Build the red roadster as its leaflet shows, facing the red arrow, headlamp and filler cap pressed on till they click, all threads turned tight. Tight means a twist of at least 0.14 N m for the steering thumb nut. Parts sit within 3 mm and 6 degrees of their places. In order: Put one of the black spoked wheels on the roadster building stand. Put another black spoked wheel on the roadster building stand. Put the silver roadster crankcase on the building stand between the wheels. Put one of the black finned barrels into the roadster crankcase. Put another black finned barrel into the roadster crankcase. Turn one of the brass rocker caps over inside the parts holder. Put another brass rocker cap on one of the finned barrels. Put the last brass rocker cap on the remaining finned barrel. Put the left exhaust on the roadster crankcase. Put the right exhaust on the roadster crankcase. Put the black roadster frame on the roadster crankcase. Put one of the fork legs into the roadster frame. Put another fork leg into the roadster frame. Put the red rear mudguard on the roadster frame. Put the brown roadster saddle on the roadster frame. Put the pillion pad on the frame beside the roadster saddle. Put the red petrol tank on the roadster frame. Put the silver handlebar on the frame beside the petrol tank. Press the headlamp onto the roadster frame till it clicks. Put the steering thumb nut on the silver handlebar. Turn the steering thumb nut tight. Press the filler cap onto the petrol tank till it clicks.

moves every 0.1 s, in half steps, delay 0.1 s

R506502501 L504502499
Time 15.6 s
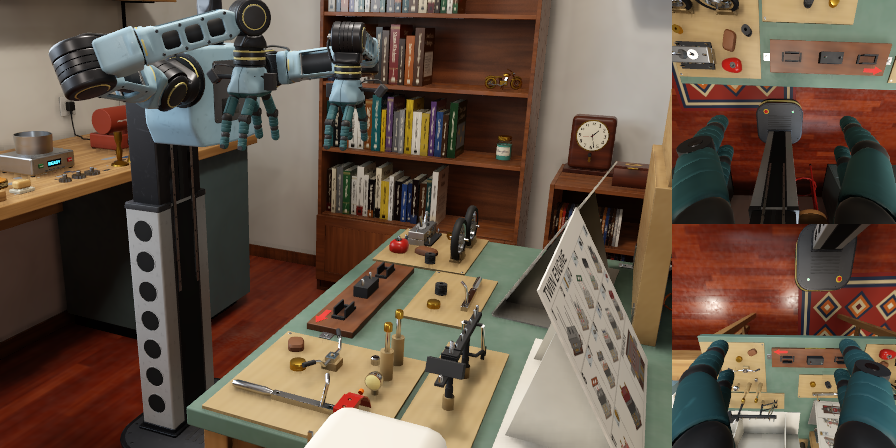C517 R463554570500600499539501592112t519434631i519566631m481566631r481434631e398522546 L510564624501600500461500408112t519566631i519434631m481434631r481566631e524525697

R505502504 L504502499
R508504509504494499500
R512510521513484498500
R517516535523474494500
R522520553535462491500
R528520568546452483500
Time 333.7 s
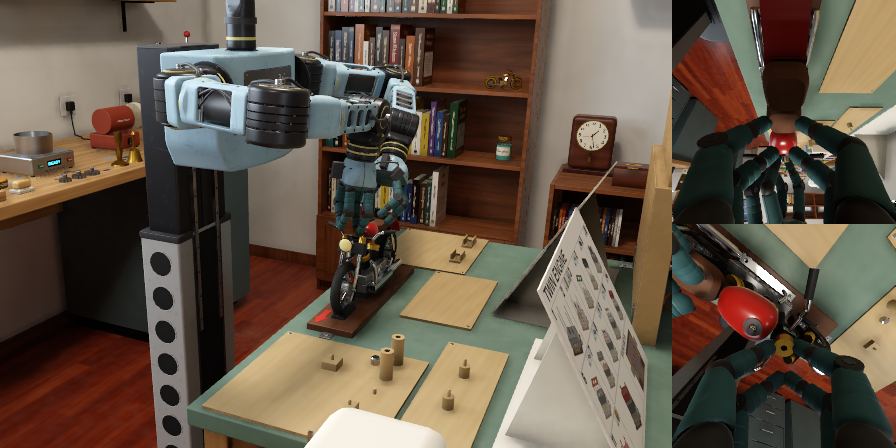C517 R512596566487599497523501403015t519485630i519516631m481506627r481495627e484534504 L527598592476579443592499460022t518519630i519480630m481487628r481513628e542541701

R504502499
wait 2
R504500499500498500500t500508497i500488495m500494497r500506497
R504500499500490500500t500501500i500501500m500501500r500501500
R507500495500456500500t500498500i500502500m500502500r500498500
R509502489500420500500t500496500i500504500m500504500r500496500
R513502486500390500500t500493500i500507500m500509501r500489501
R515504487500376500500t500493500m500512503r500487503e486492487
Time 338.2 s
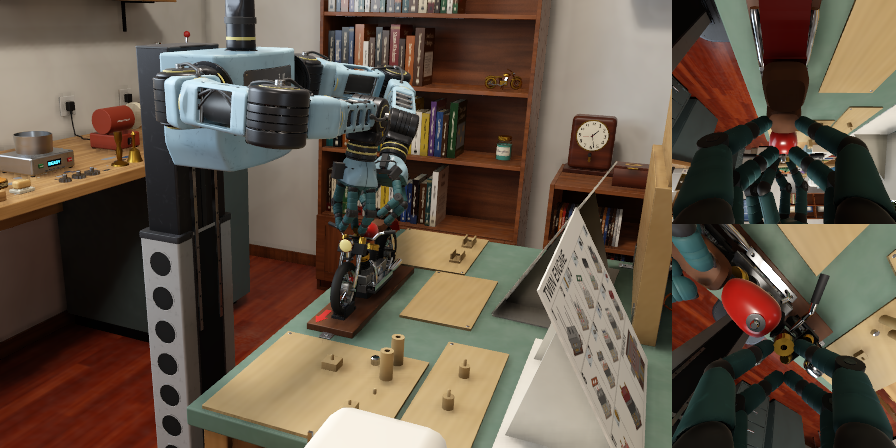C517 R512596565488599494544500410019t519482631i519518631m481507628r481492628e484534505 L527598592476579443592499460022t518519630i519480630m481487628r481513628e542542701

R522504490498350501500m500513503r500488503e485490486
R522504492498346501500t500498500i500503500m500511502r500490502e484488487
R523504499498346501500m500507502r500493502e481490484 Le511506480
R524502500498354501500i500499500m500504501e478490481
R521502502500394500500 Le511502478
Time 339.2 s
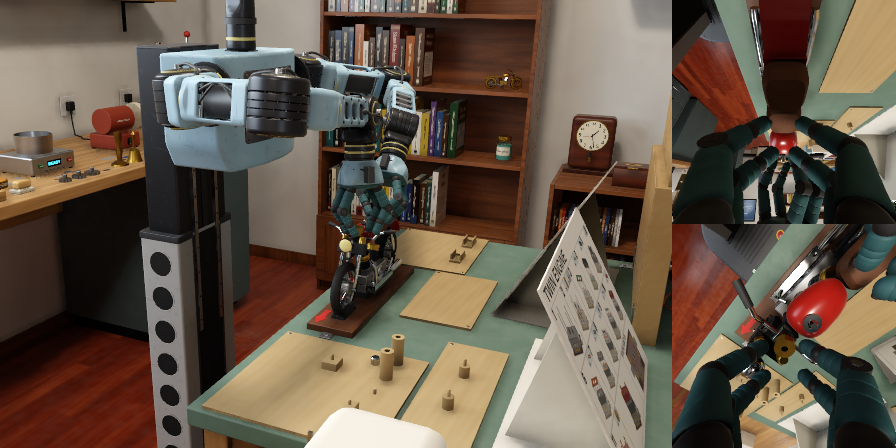C517 R517596563505599487593500536030t519477631i519523631m481523631r481477631e484530505 L527598592476579443592499460022t518519630i519480630m481487628r481513628e542542701

Rt500505500i500494500m500494500r500505500
Rt500510500i500490500m500490500r500510500
Rt500507498i500489497m500489497r500511497
R506502501t500516494i500475489m500475489r500526489
Rt500523487i500463477m500466478r500535478
Rt500525486i500462474m500469478r500532478
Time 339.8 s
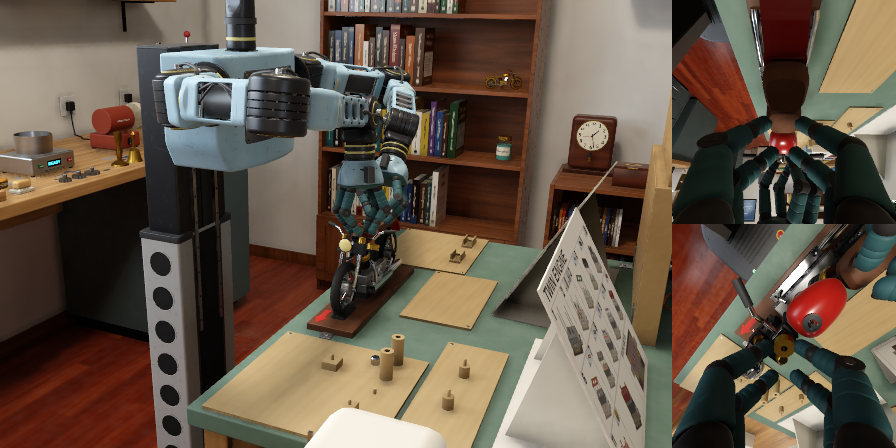C517 R518597563505599487593500535016t519484630i519516631m481511628r481490628e484530505 L527598592476579443592499460022t518519630i519480630m481487628r481513628e542542701

R504502499498502501500t500526486i500461474m500473481
R503502501500508500500r500527481
R500502500500532500500
R497502499501556502500t500525487
R494502499501576502500
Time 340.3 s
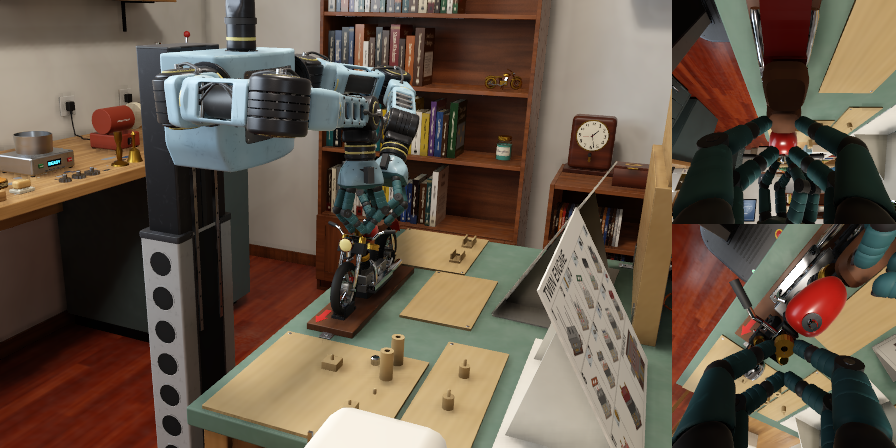C517 R517597563505599487595500531014t519486629i519515630m481505626r481496626e484530505 L527598592476579443592499460022t518519630i519480630m481487628r481513628e542542701

R493502500501584502500
R492502503500588500500
R492502503498584501500
R497502502498562501500
R501502502
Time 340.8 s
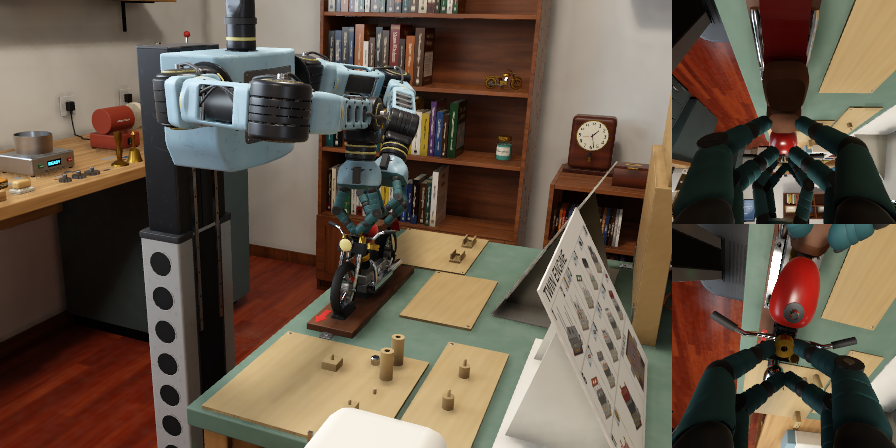C517 R515597563497599487597500477014t519486629i519515630m481505626r481496626e485532505 L527598592476579443592499460022t518519630i519480630m481487628r481513628e542542701

hold
hold
R506502501501502502500
hold
hold
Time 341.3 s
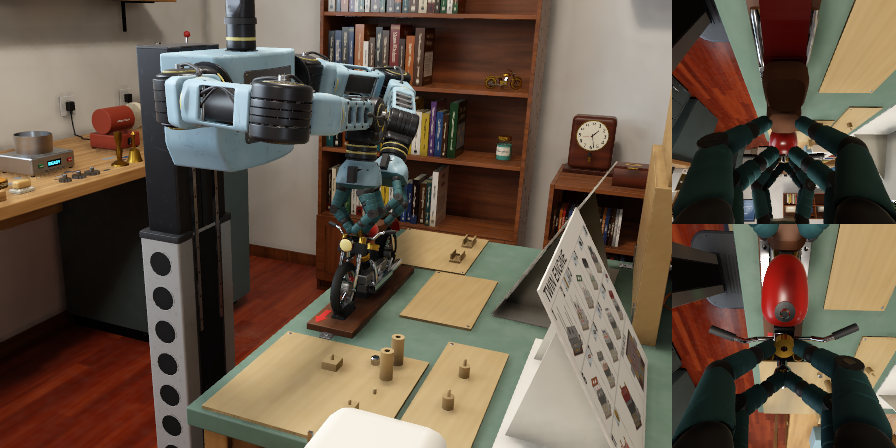C517 R514597563495599487593500463014t519485629i519515630m481505626r481496626e485533506 L527598592476579443592499460022t518519630i519480630m481487628r481513628e542542701

R502502503500528500500
R498502504500556500500
R496502508500580500500
R496502508500588500500
R497502509500590500500e479500483
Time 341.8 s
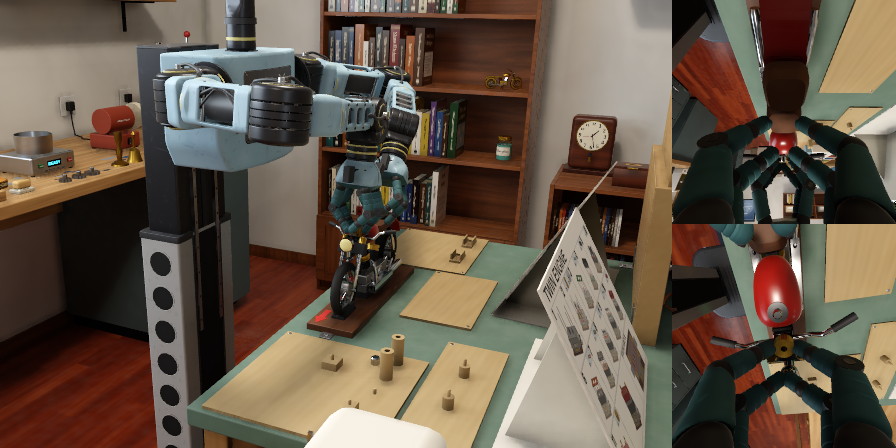C517 R514597564492599489582500443014t519485629i519515630m481505626r481496626e485534505 L527598592476579443592499460022t518519630i519480630m481487628r481513628e542542701

R498502511500586500500
R500502507500564500500
hold
R504500502
hold
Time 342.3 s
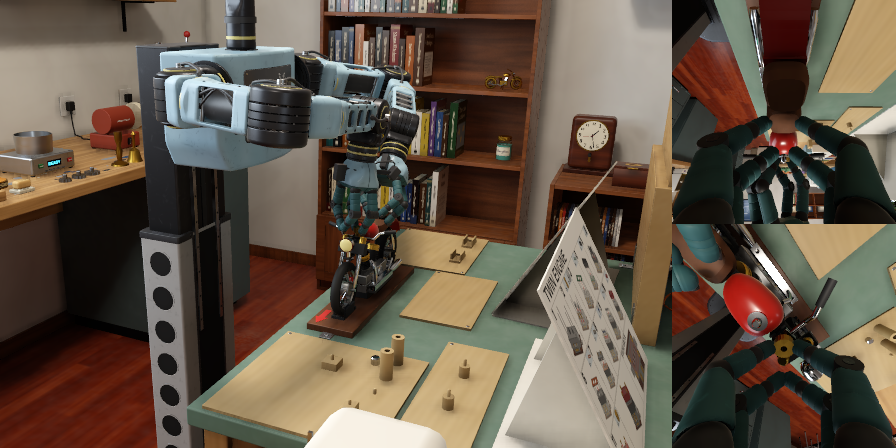C517 R512597565488599494544500410014t519485629i519515630m481505626r481496626e484534505 L527598592476579443592499460022t518519630i519480630m481487628r481513628e542542701

hold
hold
Rt500520491i500469482m500479487r500521486
R504502499500490500500t500507497i500489495m500492496r500508496
R509502496500454500500t500499500i500501500m500501500r500499500
R512502492500416500500t500497500i500503500m500503500r500497500
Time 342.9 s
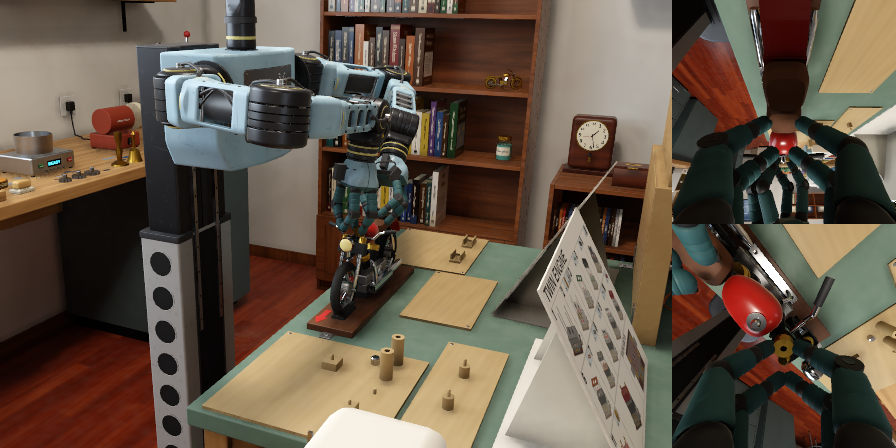C517 R512597565488599494544500410015t519484630i519515630m481506627r481495627e484534505 L527598592476579443592499460022t518519630i519480630m481487628r481513628e542542701

R515502490500384500500t500496500i500505500m500505500r500495500
R518502490500370500500t500494500i500506500m500510502r500489502e485492486
R522502492500366500500t500493500i500506500m500512503r500487503e483488485
R524504496500364500500t500497501i500503501m500511504r500488504e481486484
R523504499498364501500t500500501e479488480
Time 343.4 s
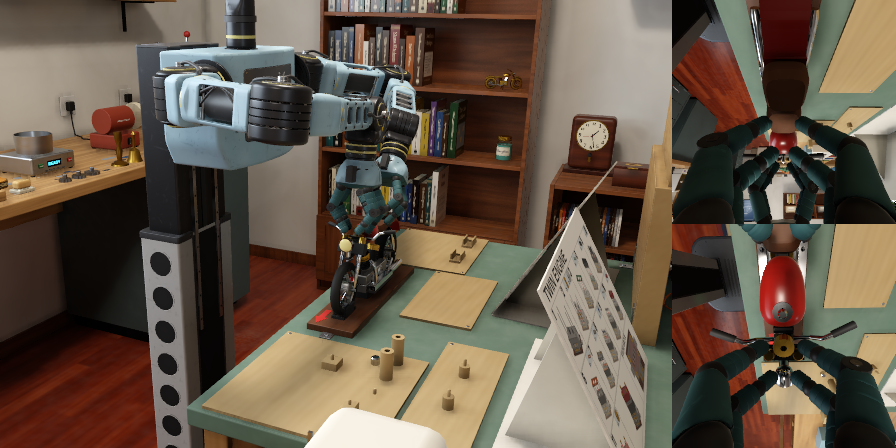C517 R515596563496599487594500467031t519476630i519523631m481517629r481484629e485533505 L527598592476579443591499460022t518519630i519480630m481487628r481513628e542542701

R523502501498370501500m500505502r500495502e478492481
R517502503498406501500e478494481 Le511504478
R511504502498446501500m500502500r500498500
hold
hold
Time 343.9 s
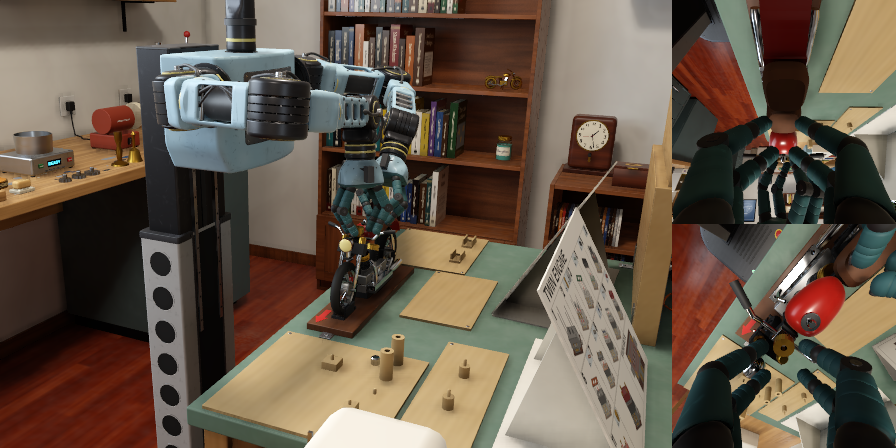C517 R518596563505599487594500534030t519477631i519523631m481523631r481477631e484531505 L527598592476579443592499460022t518519630i519480630m481487628r481513628e542543701

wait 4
Rt500499500
hold
hold
Rt500510500i500494500m500490500r500510500
hold
Rt500505500i500494500m500495500r500505500
R506504501i500494500m500496500r500504500
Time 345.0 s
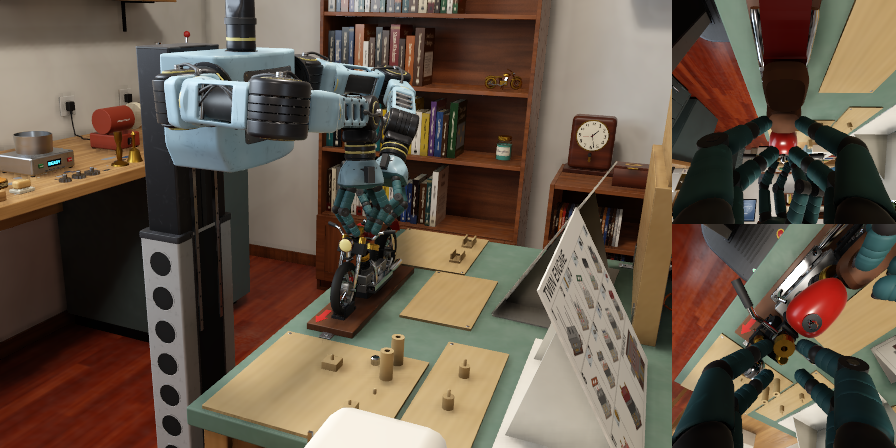C517 R518596563505599487594500535020t519483631i519520631m481517631r481483631e484531505 L527598592476579443592499460022t518519630i519480630m481487628r481513628e542542701

Rt500506498i500491497m500493497r500508497
Rt500517493i500477489m500477489r500523489
R504504502501502502500t500527486i500465478m500466478r500534478
R504504502501508502500t500526486i500464477m500471480r500529480
R500504500500530500500t500524487i500466479m500476484r500524484
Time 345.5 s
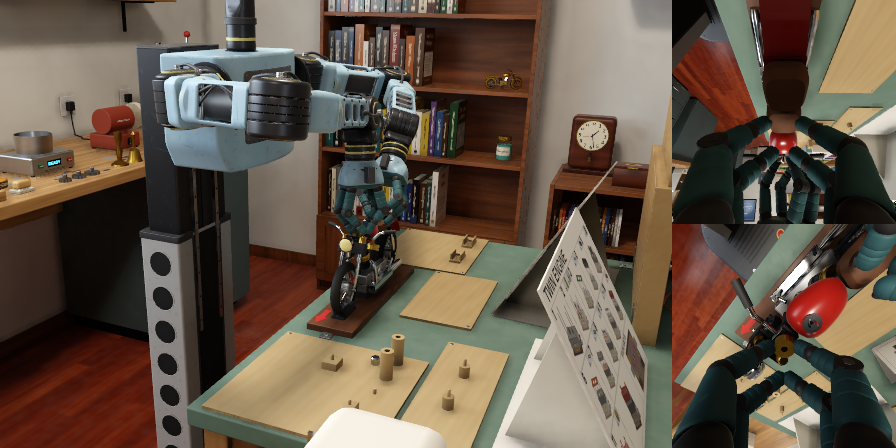C517 R518597563505599487594500535014t519486630i519516631m481505627r481495627e484531505 L527598592476579443592499460022t518519630i519480630m481487628r481513628e542542701

R497502499500556500500t500523489i500467481m500478486r500523486
R496502501500576500500t500522489i500468481r500522486
R494502502500586500500m500479487
R492502503500588500500t500521490i500469482r500521487e484504484
R492502503500584500500r500520487e483500485
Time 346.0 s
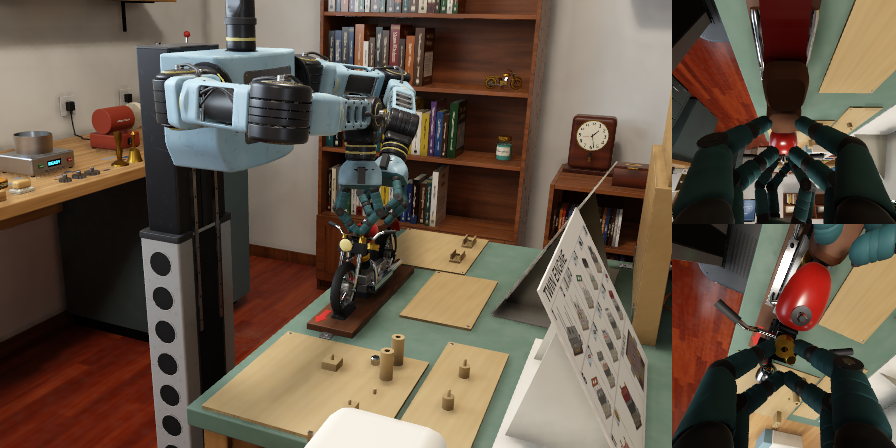C517 R516597563499599486600500495014t519486630i519516631m481505627r481495627e485533505 L527598592476579443592499460022t518519630i519480630m481487628r481513628e542542701

R497504502500562500500i500470483m500480488
Rr500520488
R504502502
hold
hold
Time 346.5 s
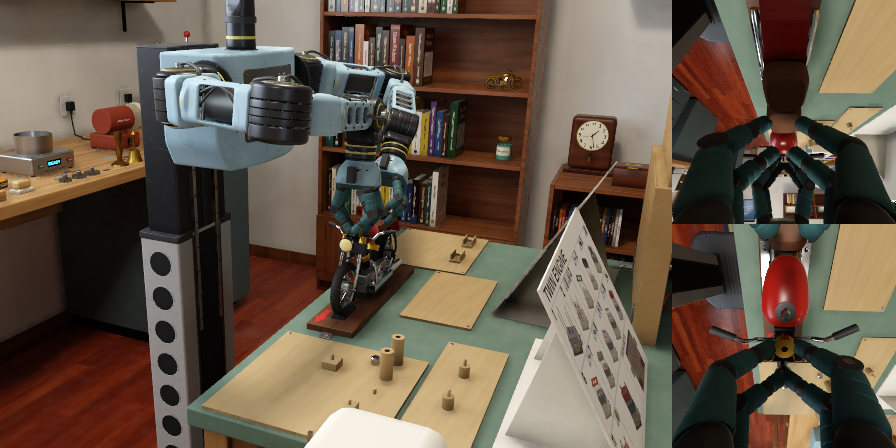C517 R514597563495599487593500463014t519486630i519516631m481505627r481495627e485533505 L527598592476579443592499460022t518519630i519480630m481487628r481513628e542542701

Rt500520491r500519488
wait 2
R502502503501528502500t500526486i500463476m500473481r500527481
R498504504501556502500t500527485i500461474m500472480r500528479
R496504508501580502500t500528485i500461473m500471479r500529479
R496502508500588500500
R497502509500592500500e479504480
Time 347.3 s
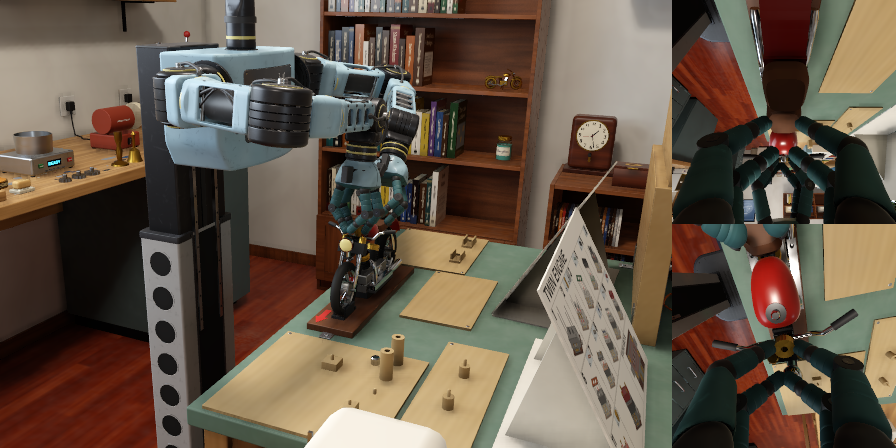C517 R513597564492599490579500438014t518486630i519516631m481505627r481495627e485534505 L527598592476579443592499460022t518519630i519480630m481487628r481513628e542542701

R498502511500588500500e479502480
R500502507501564502500e480500482
hold
R504502502
R506502501500504500500
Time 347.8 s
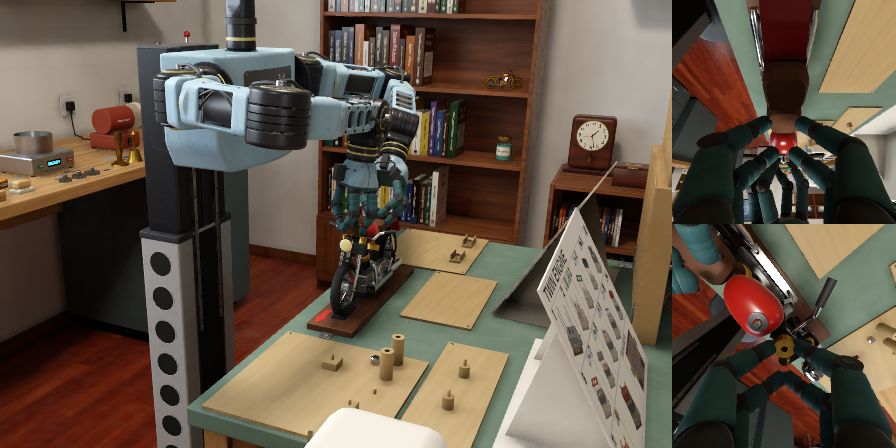C517 R512597565488599495543500410014t518486630i519515631m481505627r481495627e484534505 L527598592476579443592499460022t518519630i519480630m481487628r481513628e542542701

hold
L504514502
Rt500521490i500468482m500478485r500523485
Rt500508497i500488495m500492496r500508496
R504502499500490500500t500499500i500501500m500501500r500499500
R509502496500456500500t500497500i500503500m500503500r500497500
R512502492500416500500t500495500i500505500m500505500r500495500
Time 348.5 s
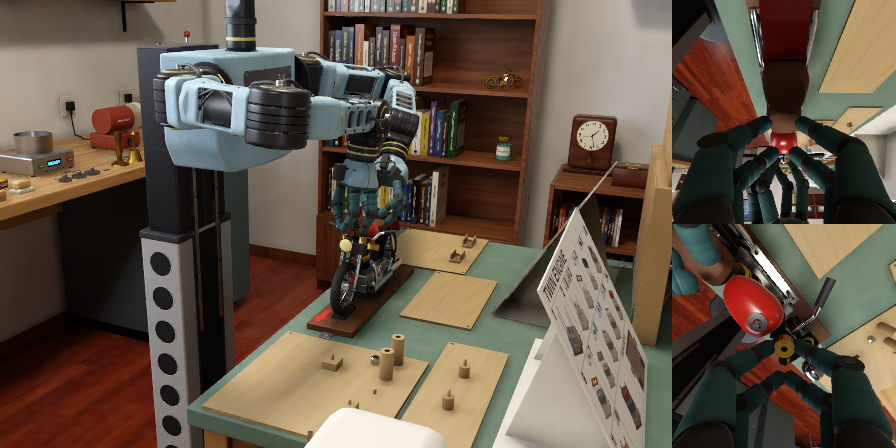C517 R512597565488599494545500410017t518484631i519517631m481507628r481494628e484534505 L527598592476579443592499460022t518519630i519480630m481487628r481513628e542542701

R515504490500386500500t500492500i500508500m500511502r500488502
R518504490498372501500t500492500i500505500m500513503r500487503e486488487
R522504492498366501500t500497500m500511503r500489503e485486486
R523502494498364501500m500508502r500493502e483486485
R523502499498364501500r500496501e480490482
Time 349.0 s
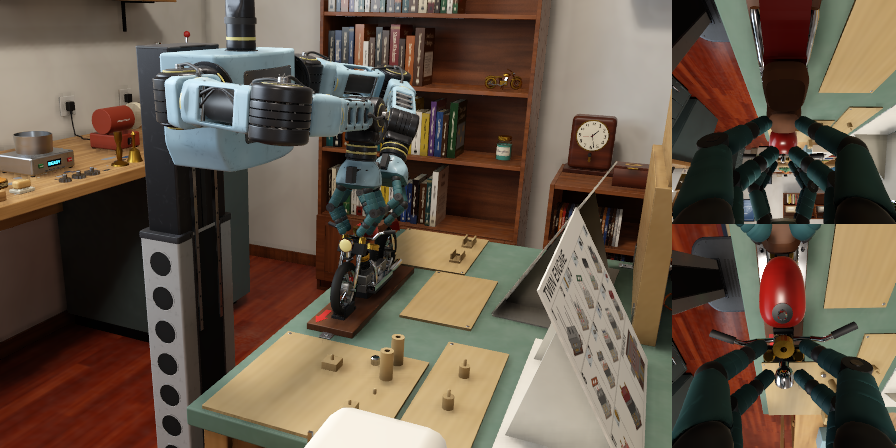C517 R514597563495599488591500458032t518475631i519523631m481519630r481481630e485533505 L527598592476579443592499460022t518519630i519480630m481487628r481513628e542542701

R523504501500370500500r500497500e476490480
R517502503500404500500e479492483
R511504502
hold
hold
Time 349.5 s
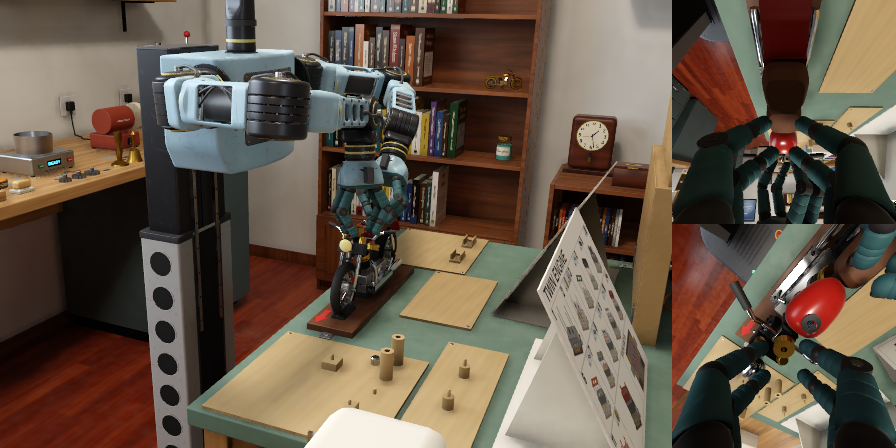C517 R518597563505599487594500534031t518477631i519523631m481523631r481477631e484531505 L527598592476579443592499460022t518519630i519480630m481487628r481513628e542543701

Rt500500501
hold
Rt500505500i500494500m500495500r500505500
Ri500490500r500510500
Rt500506500i500495500
Rt500505500i500495500m500495500r500505500
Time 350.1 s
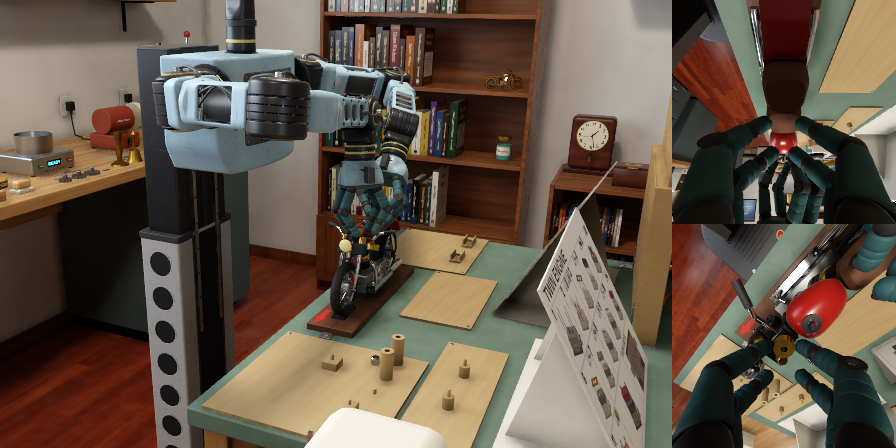C517 R518597563505599487594500535021t518481631i519518631m481519631r481482631e484531505 L527598592476579443592499460022t518519630i519480630m481487628r481513628e542543701

Rt500505500i500500499m500495500r500503500
Rt500499500
Rt500510496i500483493m500486494r500515494
R506504501500502500500t500520490i500468484m500473485r500529484
R506504501498508501500t500527485i500461476m500467477r500534476
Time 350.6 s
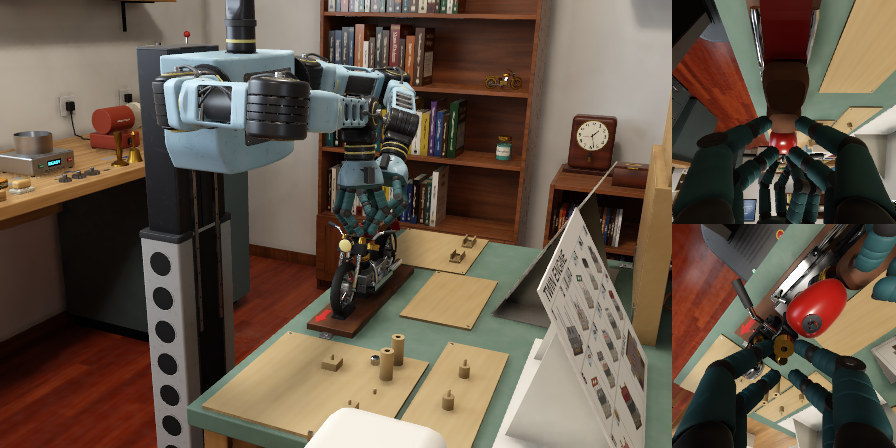C517 R518597563505599487594500535016t518484631i519516630m481509629r481492629e484531505 L527598592476579443592499460022t518519630i519480630m481487628r481513628e542543701

R500502500500532500500t500525486i500464477m500475482r500526481
R497502499501556502500t500524487m500475483r500525482
R494502499501576502500i500463477
R493502500501584502500t500525487i500462476m500474482r500526481
R494502502498588501500
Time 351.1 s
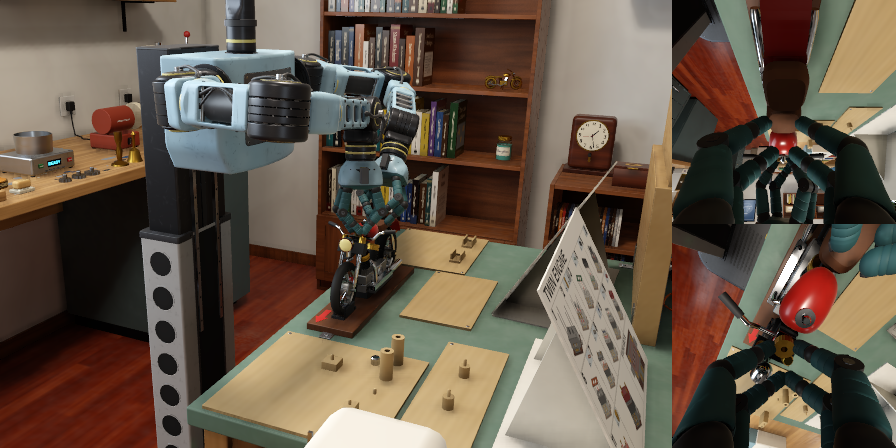C517 R516597563501599487600500507014t518486630i519515630m481506627r481496627e484532505 L527598592476579443592499460022t518519630i519480630m481487628r481513628e542543701

R492502503500584500500
R497502502500562500500
R499502503500536500500
hold
Rt500524488i500463477m500475483r500525482
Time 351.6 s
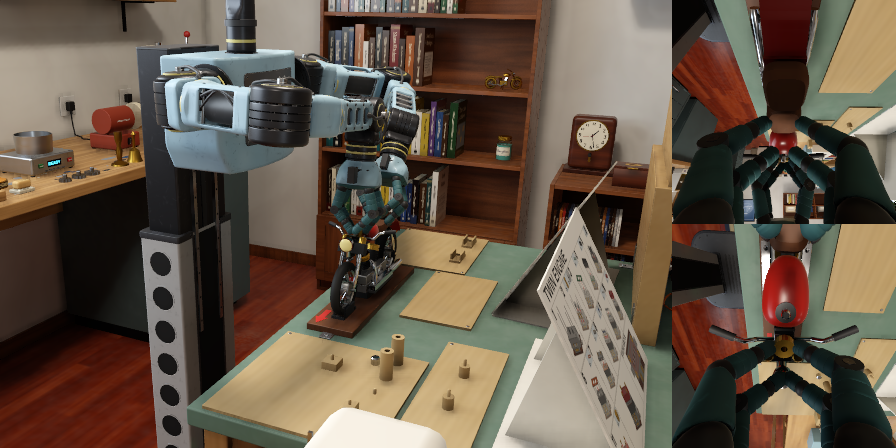C517 R515597563495599487593500463014t518486630i519515630m481506627r481496627e485534505 L527598592476579443592499460022t518519630i519480630m481487628r481513628e542543701

hold
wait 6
R501500502501528502500t500526486i500461474m500473481r500527480e483494485
R498500504501556502500i500460473m500472480r500528479
R496502505500580500500
R496502508500588500500
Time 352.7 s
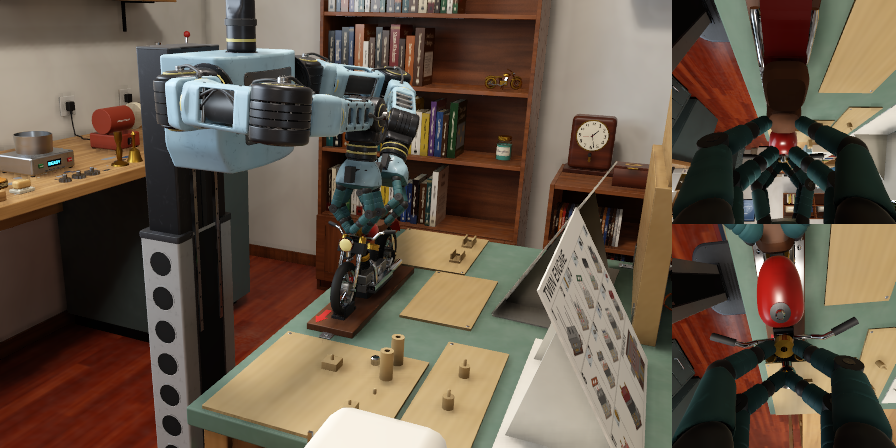C517 R514597564493599489585500448014t518485630i519515630m481506627r481496627e485533505 L527598592476579443592499460022t518519630i519480630m481487628r481513628e542543701

R497502509500592500500
R497500509500588500500
R500500507501564502500
hold
hold
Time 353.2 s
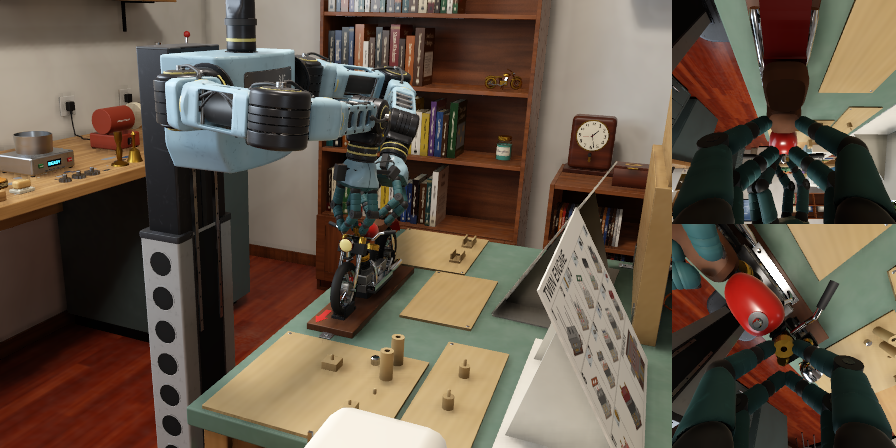C517 R512597565488599494545500411014t518485630i519515630m481506627r481496627e484535505 L527598592476579443592499460022t518519630i519480630m481487628r481513628e542543701

R504502502500504500500
hold
hold
hold
R504500499500498500500t500521490i500468482m500478486r500522485
R506500498500490500500t500507497i500488496m500492496r500508496
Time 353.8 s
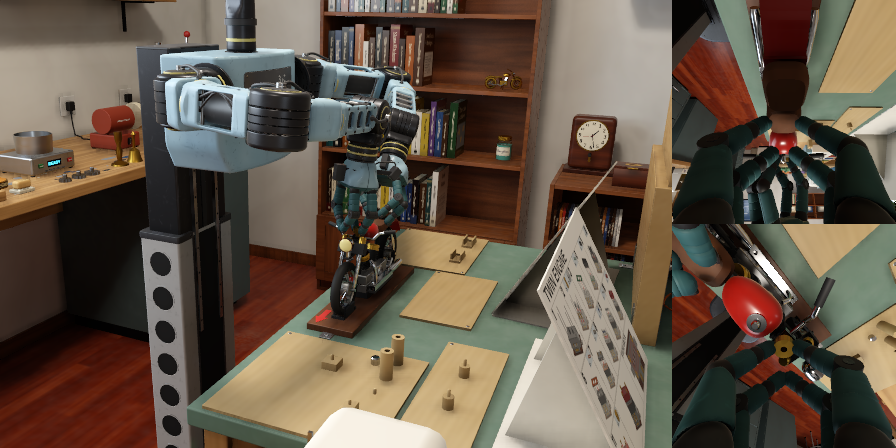C517 R512597565488599494542500409014t518485630i519515630m481506627r481496627e484535505 L527598592476579443592499460022t518519630i519480630m481487628r481513628e542543701

R508500494500456500500t500499500i500501500m500501500r500499500e485492486
R512502492500416500500t500497500i500503500m500503500r500497500e486490487
R515502490500386500500t500496500i500505500m500505500r500495500e485488486
R518502490500370500500t500493500i500508500m500510502r500487502e486490487
R522502492500366500500t500493501i500507500m500512503r500486503e484488487
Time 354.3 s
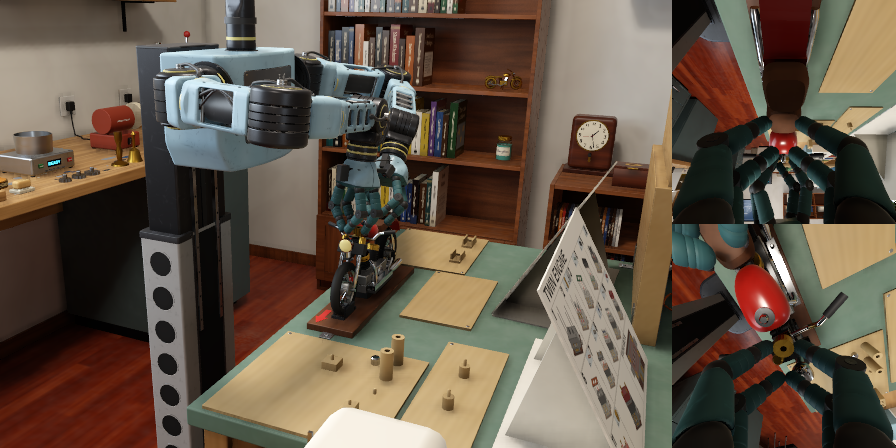C517 R513596564491599491570500429021t518482630i519518631m481509627r481493627e484534505 L527598592476579443592499460022t518519630i519480630m481487628r481513628e542542701

R524504496498364501500t500497501i500503500m500510503r500488503e484492484
R523504499498364501500m500507502r500492502e480490482 Le511510480
R523502501498370501500m500504501e478492481
R517504503500406500500e476494480 Le510510483
R511502502500446500500m500502500
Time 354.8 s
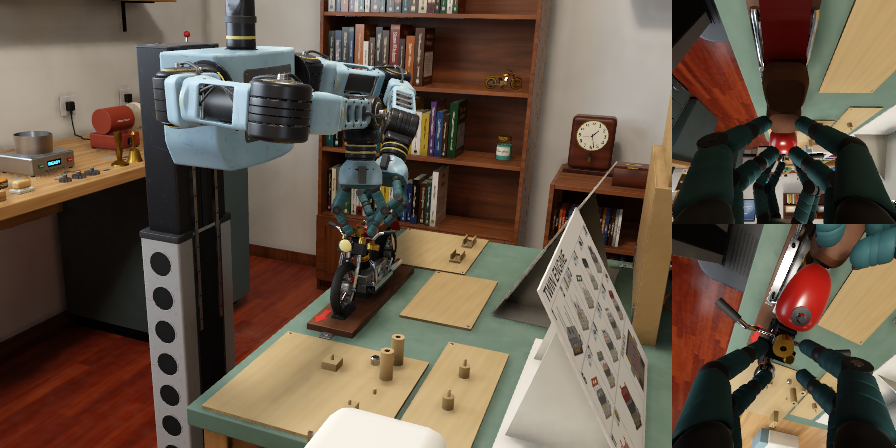C517 R517597563502599486599500512031t518476631i519524631m481522631r481478631e485532505 L527598592476579443591499460022t518519630i519480630m481487628r481513628e542542701

hold
Rr500499500
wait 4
Rt501500499
R506504501
hold
hold
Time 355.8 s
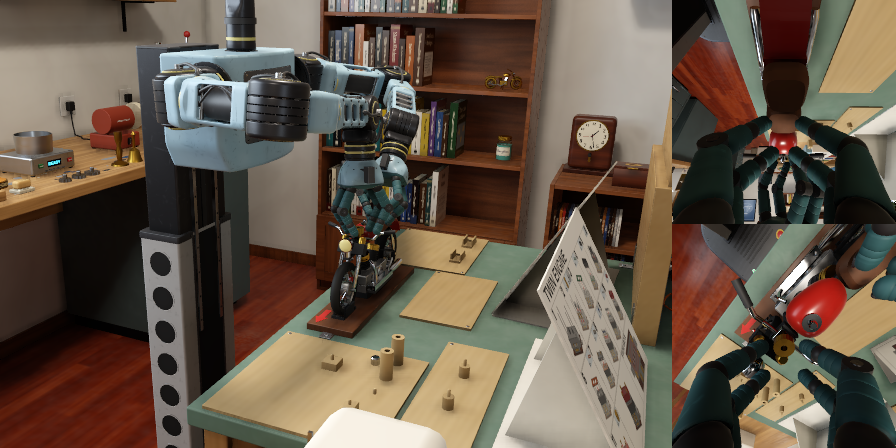C517 R518597563505599487594500535031t519477630i519523631m481523631r481477631e484532505 L527598592476579443592499460022t518519630i519480630m481487628r481513628e542542701

Rt500505500i500494500m500495500r500506500
R504504502t499503500i500496499m500497499r500504499
Rt499510497i500483494m500483494r500518494
Rt500503500i500496500m500496500r500504500
Rt500502501i500501501r500502501
Rt500496502i500504502m500501503r500499503
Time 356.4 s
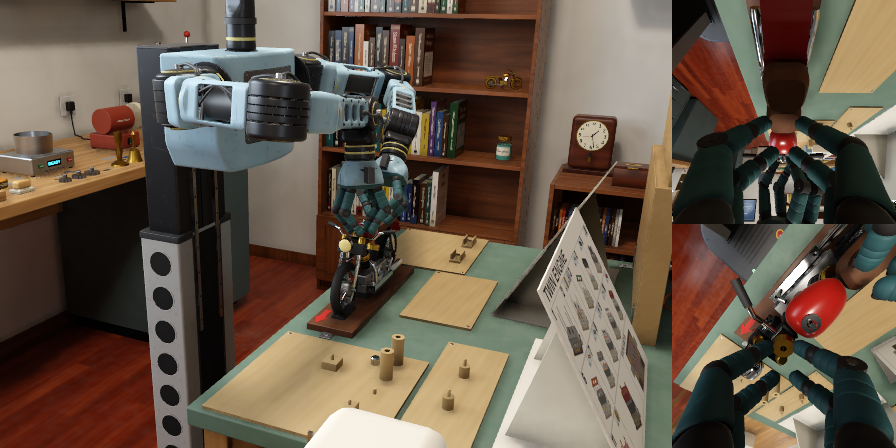C517 R518597563505599487594500535018t518483629i519516629m481513628r481488628e484532505 L527598592476579443592499460022t518519630i519480630m481487628r481513628e542542701

R506504501501502502500m500499502
R504504502501508502500t500507497i500488496m500490496r500510496
R501504502500530500500t500520492i500472487m500475487r500525487
R497502499498556501500t500504500i500496500m500500501r500499500
R494502499498576501500t500506498i500489496m500494498r500505498
R493502500500586500500t500516493i500474487m500480489r500519489
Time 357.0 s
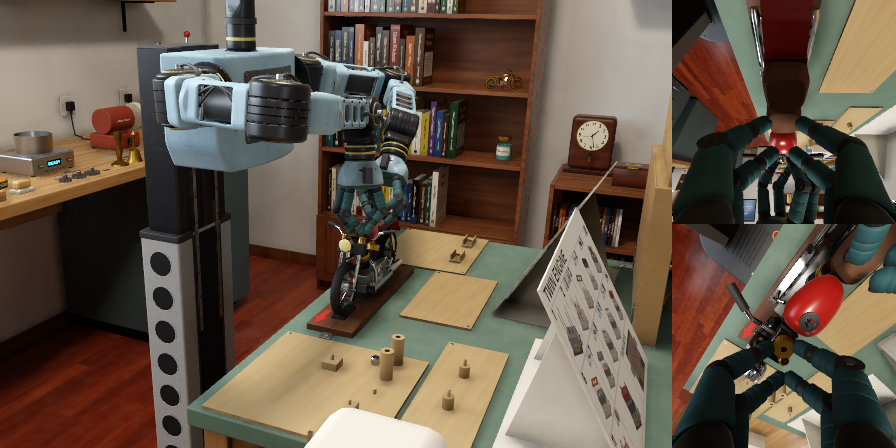C517 R517597563503599487597500523016t518484630i519516630m481507628r481495628e484532505 L527598592476579443592499460022t518519630i519480630m481487628r481513628e542542701

R494504502500588500500t500526485i500461473m500467475r500533475e485506486
R494504502500584500500t500525486i500462474m500470477r500530477
R497502502500562500500i500462474m500470477r500530477
R499502503t501525487i500461474m500469477r500530477
hold
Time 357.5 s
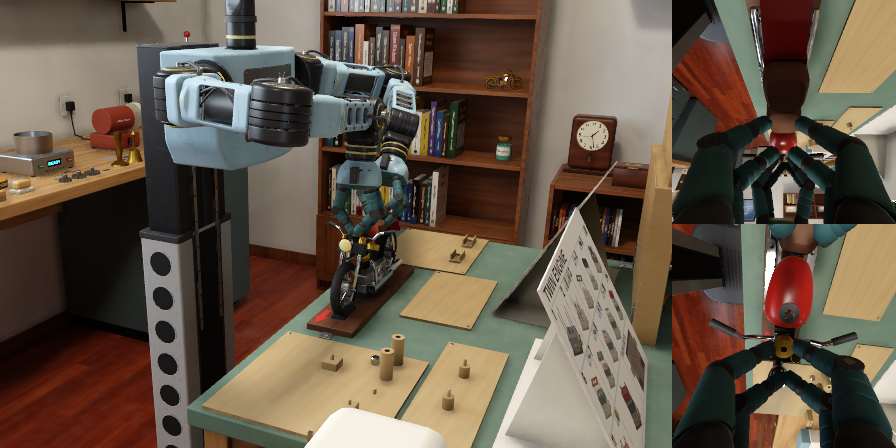C517 R515597563496599487595500468014t518485629i519515630m481505628r481496627e485534505 L527598592476579443591499460022t518519630i519480630m481487628r481513628e542542701

hold
hold
hold
R502502503501524502500
R499502503501546502500
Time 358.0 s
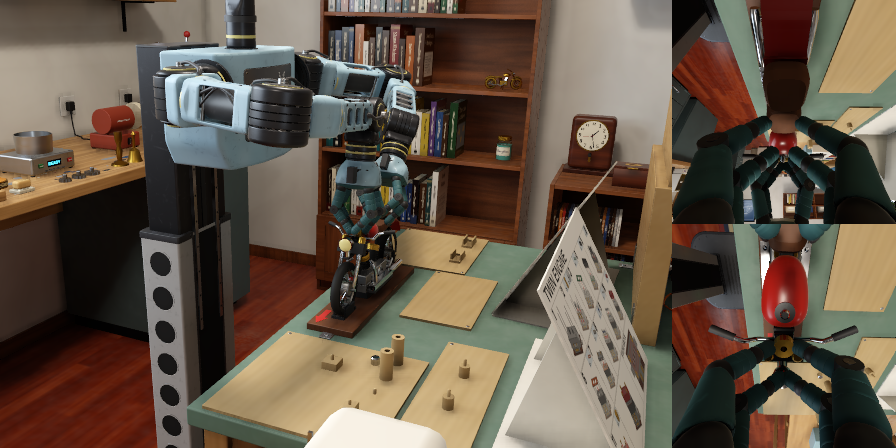C517 R514597563495599487593500463014t518485630i519515630m481505628r481496627e485534505 L527598592476579443591499460022t518519630i519480630m481487628r481513628e542542701

R499502506501564502500
R499502506500566500500
R501502504500550500500
R502502503500530500500
hold
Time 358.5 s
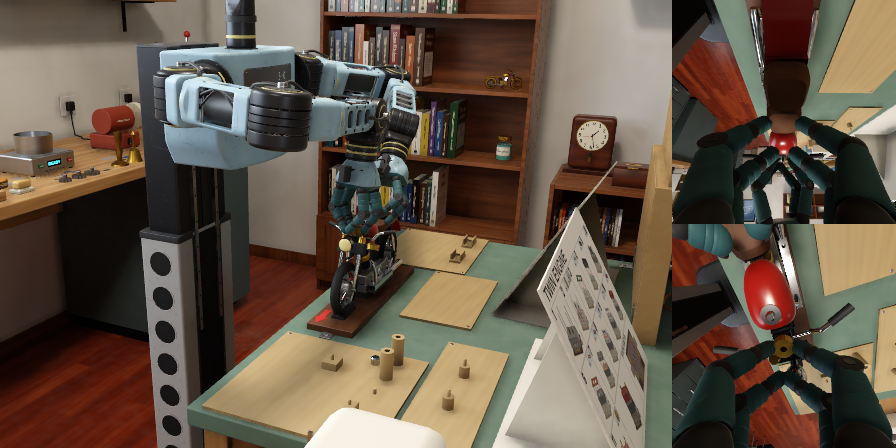C517 R513597564491599490574500432014t518485630i519515630m481505628r481496627e484535505 L527598592476579443591499460022t518519630i519480630m481487628r481513628e542542701

hold
hold
hold
R507502500498490501500 L501514502501498502500
R506502498498480501500 L501514502501496502500
R508502497500472500500 L499514503501492502500
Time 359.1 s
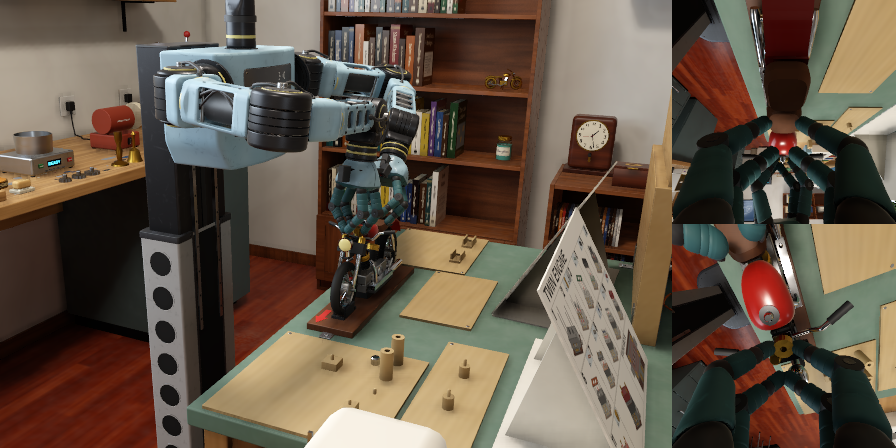C517 R513597564491599490573500432014t518485630i519515630m481505628r481496627e484535505 L527598592476579443592499460022t518519630i519480630m481487628r481513628e542542701

R508502497500472500500 L499514503498492501500
R507502500501478502500
hold
R506502501
L502514503
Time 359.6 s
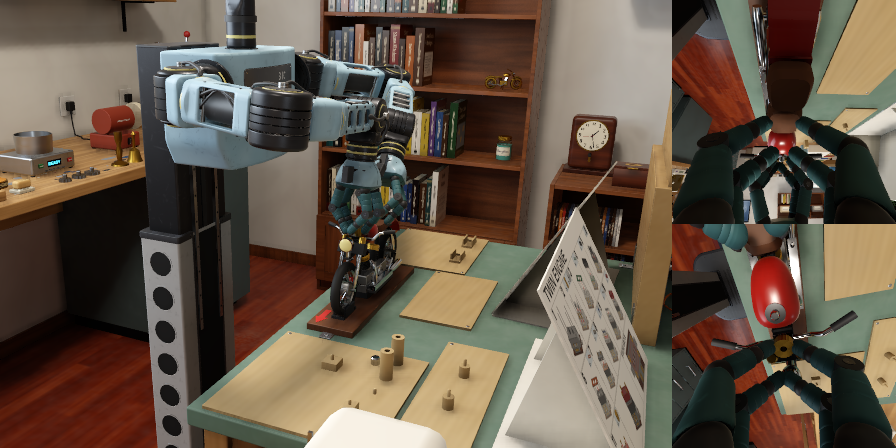C517 R514597564492599489583500444014t519485630i519515630m481505628r481496627e485535505 L527598592478579442593499463022t518519630i519481630m481487628r481513628e542542701

R506502501500500500500
hold
Rt500520491i500469482m500476484r500524484 Lt500496499i500504499
R504502502500502500500t500507498i500489496m500491496r500509496 L502512503t500499500i500501500
Rt500499500i500501500m500501500r500499500 Lt500501500i500499500m500499500r500501500
Rt500497500i500503500m500503500r500497500 L502510503t500503500i500496500m500497500r500503500
R506502501500500500500t500495500i500505500m500505500r500495500 Lt500505500i500494500m500494500r500506500
Rt500493500i500507500m500512501r500488501 Lt501510501i500488501m500486502r500514502
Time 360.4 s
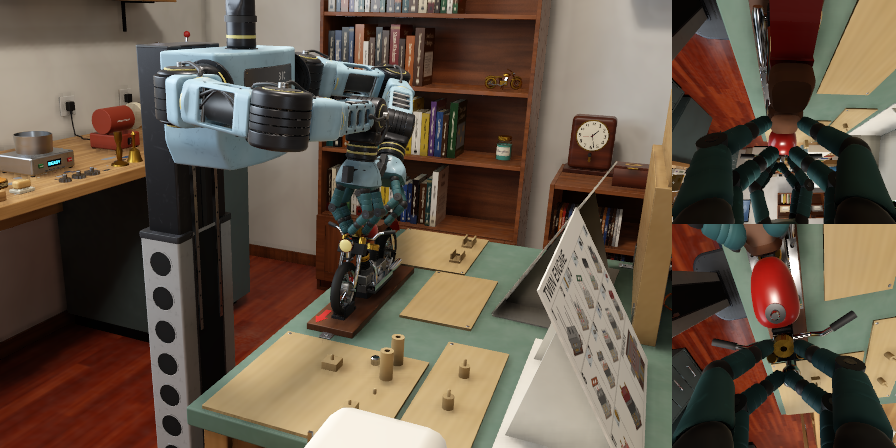C517 R514597563492599489583500444019t519482630i519517631m481507629r481493628e485535505 L527599592478579442593499463026t518522630i519479630m481486628r481514628e542542701

Rt500493500i500505500m500513502r500487502 L504502502501500502500t501511501i500487501m500486502r500514502
Rt500498500m500511502r500489502 L504486502t501510501i500493501m500488502r500512502
R501500502t500501501r500493502 L504468502t500502500i500498501
R503486501m500504501r500496501 L510462510504500499500t500498500
R504472499500498500500t500501501r500497501 L516468523509500496500
